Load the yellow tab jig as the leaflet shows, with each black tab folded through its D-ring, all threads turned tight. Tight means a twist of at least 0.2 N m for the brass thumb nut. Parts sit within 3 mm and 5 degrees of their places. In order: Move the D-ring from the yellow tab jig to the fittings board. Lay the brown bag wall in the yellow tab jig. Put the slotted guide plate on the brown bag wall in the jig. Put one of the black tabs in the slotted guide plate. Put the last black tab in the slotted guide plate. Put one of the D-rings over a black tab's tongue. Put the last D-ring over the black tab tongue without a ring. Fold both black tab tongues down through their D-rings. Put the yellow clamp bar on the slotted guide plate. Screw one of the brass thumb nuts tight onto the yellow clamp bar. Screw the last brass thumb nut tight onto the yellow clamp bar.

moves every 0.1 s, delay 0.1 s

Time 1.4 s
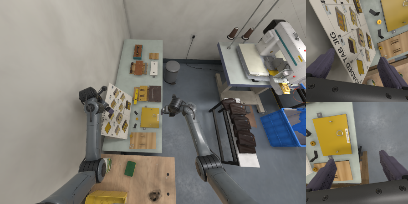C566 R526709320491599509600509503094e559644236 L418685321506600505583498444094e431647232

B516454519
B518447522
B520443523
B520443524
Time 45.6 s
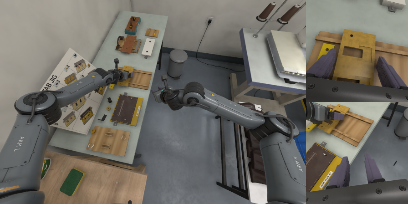C566 R502647335466571562588500548034e599599269 L447675389514571569598500480088e405589283

L500500500500500500490
L500500500500500500490
L500500500500500500490
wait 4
L500488498
L501476493
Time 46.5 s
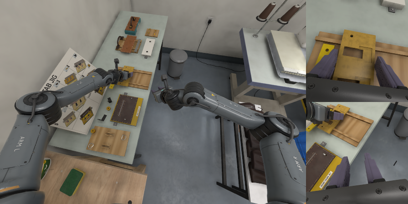C566 R502647335466571562588500548034e599599269 L447675389514571569598500480082e405589283

L504469480
L508470465
L511476454e470481487
L513483448
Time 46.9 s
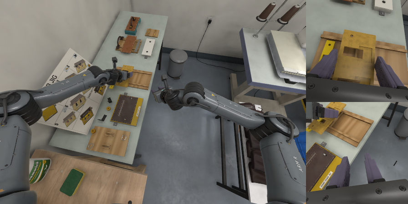C566 R502646335466571562588500548034e599599269 L450662378514570570598500481082e394581280

L513489446
L513494446
L513498446
L514502446e489501491
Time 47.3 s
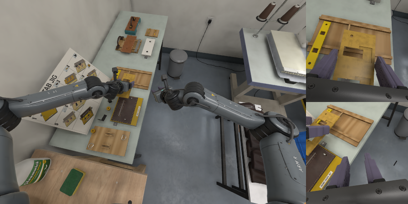C566 R502647335466571562588500548034e599599269 L455657354514570570598500480082e383577273

L514506446e492503493
L513510447e495507494
L511516452
L510522460
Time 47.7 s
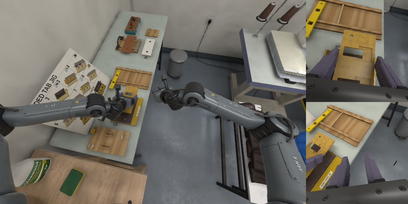C566 R502646335466571562588500548034e599599269 L461660330514570570598500480082e379579270

L506522476
L503518490
L500510497
hold
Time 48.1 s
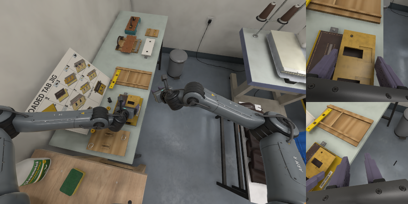C566 R502647335466571562588500548034e599599269 L463669321514571569598500480082e380584269

L500500500
hold
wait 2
L500501500
L500502500
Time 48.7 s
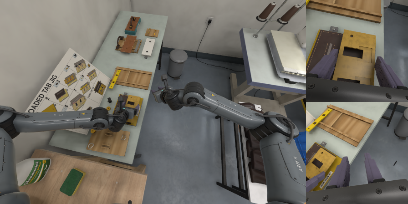C566 R502646335466571562588500548034e599599269 L463669321514571569598500480082e380584269

L500503500
L500504500
L500505500
L500505500
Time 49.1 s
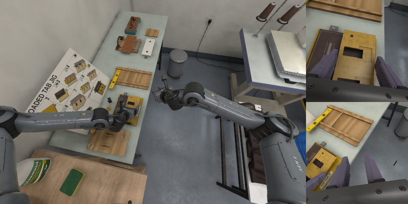C566 R502646335466571562588500548034e599599269 L463671321514571569598500480082e380585269

L500503500
L500501500
hold
hold
L500505500
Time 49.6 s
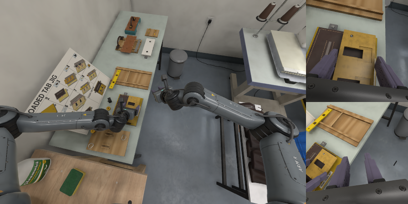C566 R502646335466571562588500548034e599599269 L463672321514571569598500480082e380585269

L500510500500500500510
L500508500500500500507
hold
hold
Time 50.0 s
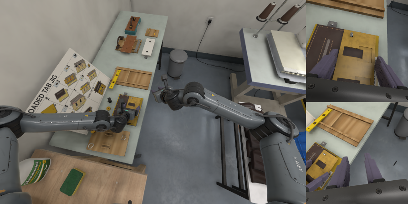C566 R502647335466571562588500548034e599599269 L463675321514571569598500480082e381586270

hold
hold
hold
hold
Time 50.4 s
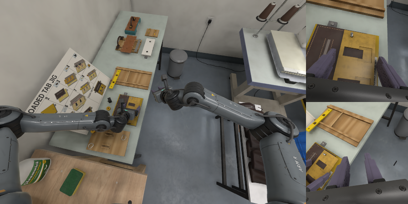C566 R502646335466571562588500548034e599599269 L463675321514571569598500480089e381586270

L497487496497499499500
L492476494494497498484e488489493
L480476499488493497500e491478498
L471481505483489495500
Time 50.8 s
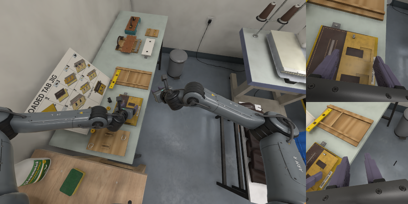C566 R502646335466571562588500548034e599599269 L461668319514575565599496484073e379584268

L466483508480486495467
L457489511475482496500
L448493516470477496474
L447499519469475498500
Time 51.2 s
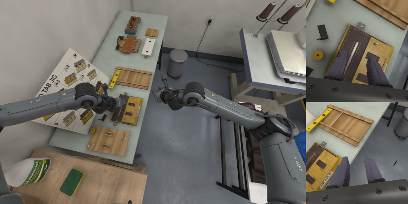C566 R502646335466571562588500548034e599599269 L444662324507592539599487511038e375575267

L451505518471475501500
L466511511478481502500
L482514506487488501500
L492512501494494501500
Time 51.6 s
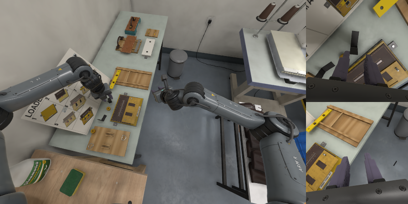C566 R502646335466571562588500548034e599599269 L426665330501600504590497544033e381573272

L497505500
hold
hold
L500509500
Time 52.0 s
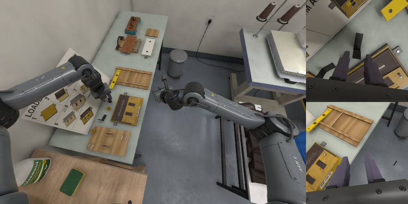C566 R502646335466571562588500548034e599599269 L424667330500600501588499547033e384574274

L500519501499499500500
L500524500
L500524501
L500520501
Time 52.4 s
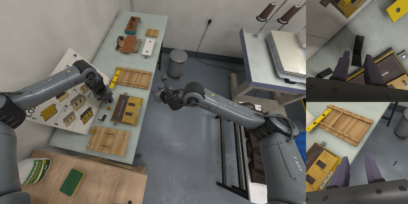C566 R502646335466571562588500548034e599599269 L424675331500600500588500548033e385577275

L500516500
L500509500
hold
hold
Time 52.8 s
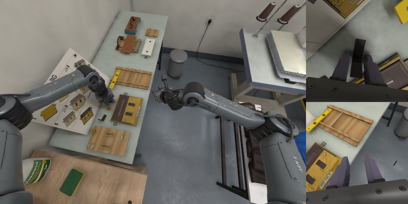C566 R502646335466571562588500548034e599599269 L424681331500600500588500548033e387581276

L500499500500500500467
hold
hold
hold
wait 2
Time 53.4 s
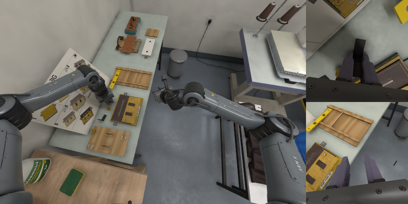C566 R502646335466571562588500548034e599599269 L424681331500600500588500548020e387581276

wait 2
L501489500500499500500
L506478499500496500500
L520472498500487500500
L534473495500479500500e510485509
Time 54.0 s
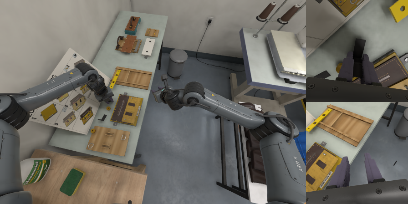C566 R502646335466571562588500548034e599599269 L425676331500600500586500550020e386579276

L545479493500475500500e519480515
L550487492499473500500e526485517
L552495491499472500500e532491519
L552502491500472499500e533499517
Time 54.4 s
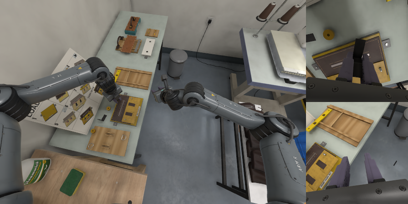C566 R502647335466571562588500548034e599599269 L444667328500600500563500578020e394572281

Re500501499 L547509493500473499500
L538516494500476500500
L523519495500484500500
L510515498500492499500
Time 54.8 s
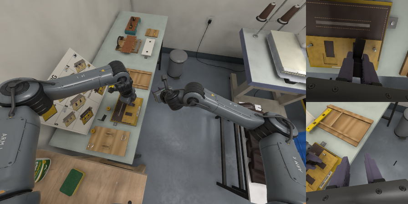C566 R502647335466571562588500548034e599600269 L464670324500600500527500596020e407575287

L502509500
hold
hold
hold
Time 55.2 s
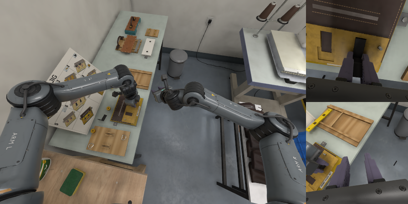C566 R502646335466571562588500548034e599599269 L467675324501600500520500598020e409579287

L500501500
L500503500
L500503500
L500503500
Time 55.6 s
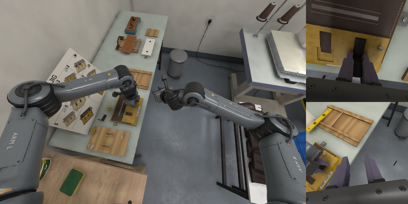C566 R502646335466571562588500548034e599599269 L467675324501600500520500598020e410579287

hold
L500502500
hold
hold
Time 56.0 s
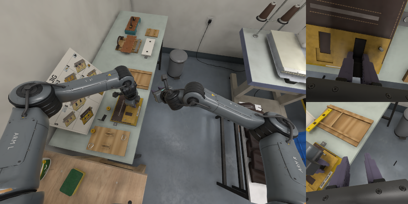C566 R502646335466571562588500548034e599599269 L467676324501600500520500598020e410579287

hold
L500500500500500500510
L500500500500500500507
hold
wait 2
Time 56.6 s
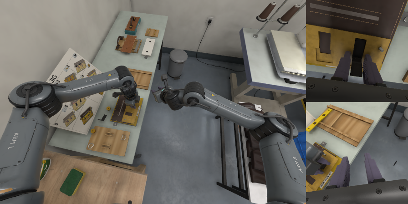C566 R502646335466571562588500548034e599599269 L467676324501600500520500598029e410579287

hold
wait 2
L500489500
L500477500e498485502
L500471501e499474503
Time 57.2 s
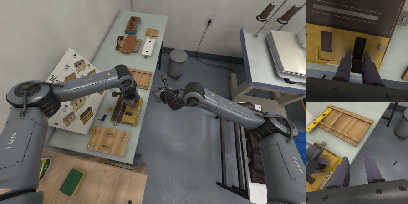C566 R502646335466571562588500548034e599600269 L467673324501600500520500598027e409579287

L498469500500501500500e498466503
L491467496500510500500e490461498
L482468491500521500500e484460493
L470475485500530500500e474468487
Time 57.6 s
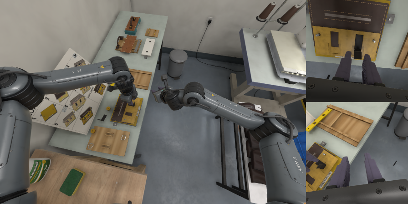C566 R502646335466571562588500548034e599600269 L464659323501600500531499595027e407564287

L461483481500537500504e464477481
L457490478500540501500
L455495477500540501506
L455500477500540500500
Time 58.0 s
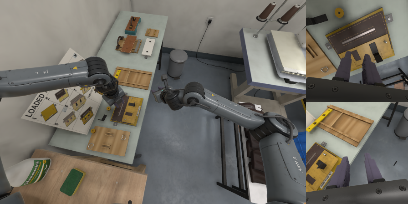C566 R502646335466571562588500548034e599600269 L447652314500600501577499563027e392553279

L455504478500540500500
L456510478500540501500e467501471
L458515478500540501500e468509470
L463521481500538500500e472518472
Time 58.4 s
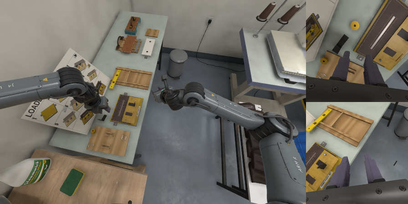C566 R502647335466571562588500548034e599600269 L427655304500600501600500507033e376552266

L469526485500533500500e477523476
L481525491500522500500e488519487
L492519496500510501500
L497510499500503501500
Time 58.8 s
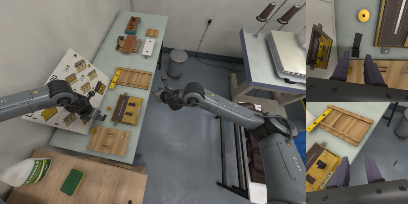C566 R502647335466571562588500548034e599599269 L416666298501600501594500467033e366561257

L499503500500501500500
hold
hold
L501509501e500509501
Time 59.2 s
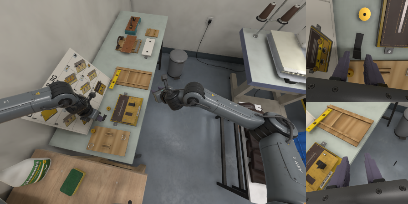C566 R502647335466571562588500548034e599600269 L415667298500600501594500465033e366562257

L501518501e500515502
L500523500
L500524500
L500521500
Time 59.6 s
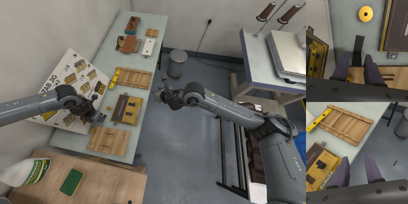C566 R502646335466571562588500548034e599600269 L415675298500600500594500465033e367566258

L500516500
L500509500
hold
hold
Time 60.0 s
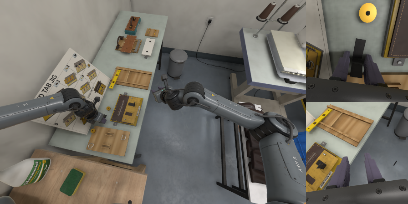C566 R502646335466571562588500548034e599600269 L415681298500600500594500465033e368570260

L500500500500500500467
hold
hold
hold
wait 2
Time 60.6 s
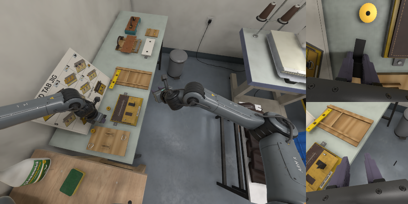C566 R502646335466571562588500548034e599600269 L415681298500600501594500465020e368570260

hold
hold
L502487501500497500500
L507474501500491500500
L519470504500478500500
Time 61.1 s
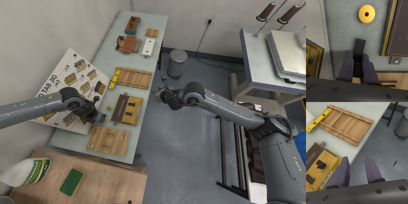C566 R502646335466571562588500548034e599600269 L416677299500600501595500469020e368569259

L532473506499465500500
L540479508499459500500e521495525
L543487508500457500500e525498527
L544493508500457500500e528501528
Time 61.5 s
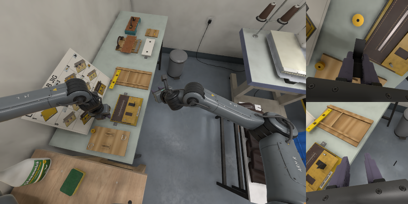C566 R502647335466571562588500548034e599600269 L431667301500600500598500521020e373567265

L544497508500457500500e532505528
L545501509500457499500e534508526
L544506508500457499500
L540512507500459500500
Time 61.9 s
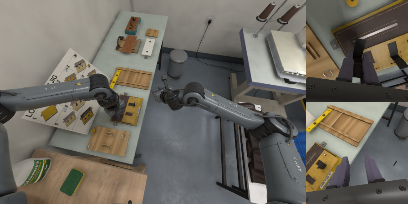C566 R502647335466571562588500548034e599600269 L451666305500600500564500577020e387568277

L534517506500462500500
L522519504500473500500
L510518502500486500500
L502511500
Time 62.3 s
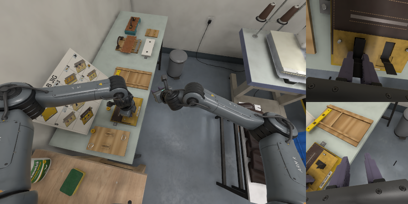C566 R502647335466571562588500548034e599600269 L463674307500600500522500598020e399576284

L500503500
hold
hold
hold
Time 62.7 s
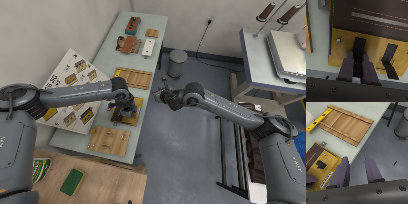C566 R502647335466571562588500548034e599600269 L463675307500600500520500598020e401578284

L500501499
L500503499
L500503500500499499500
L500502500
L500502500500500500500
